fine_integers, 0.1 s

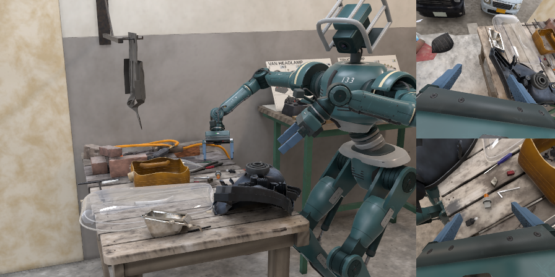R 389 -430 79, 28 56 -78, 88 -47 -2, 110. L 560 260 331, 59 -40 -70, -58 -82 -2, 102. Base. Camera 1352 1289 694, -45 -85 -26, -88 47 -2
38913,-42970,7887,-22961,-13605,-7903,11000,56047,26034,33054,25778,-8307,10951,10212,0,0,0

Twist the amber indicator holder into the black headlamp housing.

37887,-44411,6999,-23242,-13548,-7882,11000,56054,26048,33054,25782,-8305,10950,10212,2,-11,3
